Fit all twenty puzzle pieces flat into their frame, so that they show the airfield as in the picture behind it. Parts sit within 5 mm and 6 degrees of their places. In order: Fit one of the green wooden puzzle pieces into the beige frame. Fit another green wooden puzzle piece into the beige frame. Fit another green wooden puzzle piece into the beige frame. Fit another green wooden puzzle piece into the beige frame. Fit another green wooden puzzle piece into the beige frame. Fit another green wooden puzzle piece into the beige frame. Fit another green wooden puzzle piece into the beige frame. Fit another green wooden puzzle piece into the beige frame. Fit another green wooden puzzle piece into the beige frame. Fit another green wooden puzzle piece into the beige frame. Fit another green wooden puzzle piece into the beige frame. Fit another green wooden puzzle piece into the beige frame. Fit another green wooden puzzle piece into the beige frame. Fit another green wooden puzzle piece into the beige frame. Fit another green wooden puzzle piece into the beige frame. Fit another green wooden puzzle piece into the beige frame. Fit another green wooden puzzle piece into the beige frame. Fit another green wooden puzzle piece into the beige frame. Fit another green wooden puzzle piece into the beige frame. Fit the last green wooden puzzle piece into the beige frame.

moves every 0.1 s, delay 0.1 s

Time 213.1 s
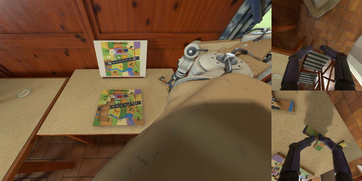C552 R565633353500600501573500431007t500488646i500511646e602538325 L390615197500600500536500407018t500517646i500483646e386527148 E449552

R445495479499502500500e473505532
R444497478499503500500
R444497478499503501500
R444498477499503501500
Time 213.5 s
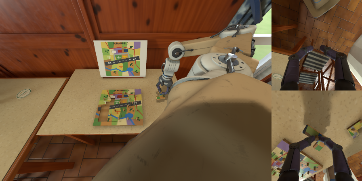C552 R540632344500600501570500429007t500488646i500511646e587539341 L390616197500600500536500407018t500517646i500483646e386527148 E449552

R446498478500503500500
R444498478500503500500
R443499478499503501500
R444499478499503501500e429500515
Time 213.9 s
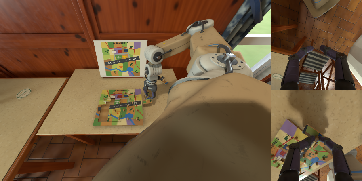C552 R513632334501600500567500426007t500488646i500511646e560541354 L390616197500600500536500407018t500517646i500483646e387527148 E449552

R445498478500503500500e426495508
R444498478500503500500e427494500
R445499478500503501500e435497493
R444499478500503501500e438498487
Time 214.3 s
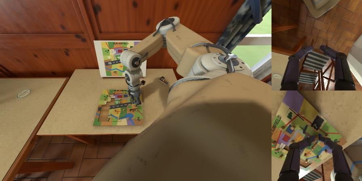C552 R492632326501600501564500423007t500488646i500511646e529539355 L390616197500600500536500407018t500517646i500483646e387528148 E449552

R445498479e440493481
R445499479500502501500e445495477
R446500479500503501500e452500474
R448500480500503501500
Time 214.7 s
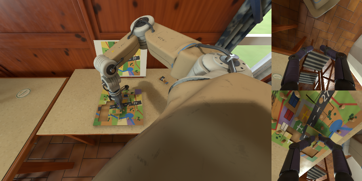C552 R467632317501600501560500420007t500488646i500511646e504537345 L390616197500600500536500407018t500517646i500483646e387527148 E449552

R454502483500502501500
R465506487
R477509491500501501500
R489513496
